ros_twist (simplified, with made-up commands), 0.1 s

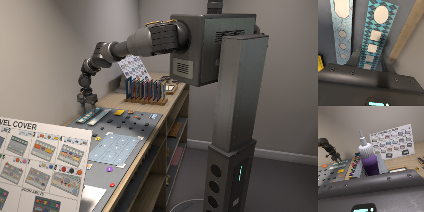R 555 -280 1164, 82 56 -14, 57 -82 0, 32. L 653 369 888, 0 0 -100, 81 59 0, 55. Base. Camera -639 838 1467, 73 -57 -38, -62 -79 0

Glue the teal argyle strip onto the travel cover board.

right_twist: {linear: {x: 0.000, y: 0.000, z: 0.000}, angular: {x: 0.00, y: 0.00, z: 0.00}}
right_gripper: {position: 0.000}
left_twist: {linear: {x: 0.007, y: 0.001, z: 0.000}, angular: {x: 0.00, y: 0.00, z: 0.00}}
left_gripper: {position: 0.050}
cmd_vel: {linear: {x: 0.000, y: 0.000}, angular: {z: 0.00}}
